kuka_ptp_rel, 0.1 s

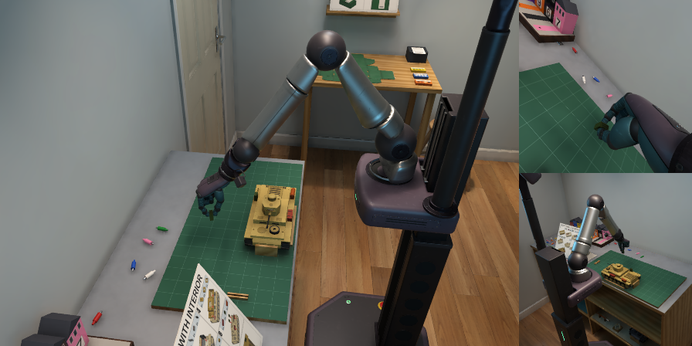R joints -9 40 3 104 -76 -2 71, 588 137 144, -1 1 -100, 96 29 0, 0, tips 16 37 124, 16 58 125, 7 45 63, -10 42 56, -22 42 51. Torso joints 801. Base. Camera 291 1112 1010, 12 -81 -58, -99 -15 0

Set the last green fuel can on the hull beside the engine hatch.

PTP_REL {A1 -0.41, A2 -1.00, A3 -3.27, A4 2.64, A5 2.74, A6 -2.29, A7 -2.34}
